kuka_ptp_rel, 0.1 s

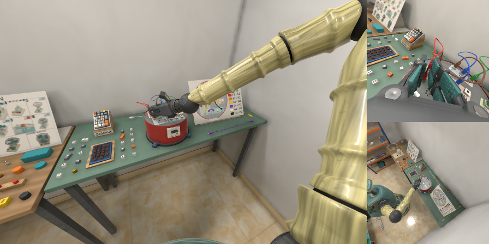R joints 151 34 28 128 -12 17 -37, 725 -55 183, 69 60 -40, 66 -75 0, 13. Torso joints 388. Base. Head -18 34. Camera 134 -28 496, 79 -26 -56, -31 -95 0

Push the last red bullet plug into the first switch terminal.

GRIP(17.0)
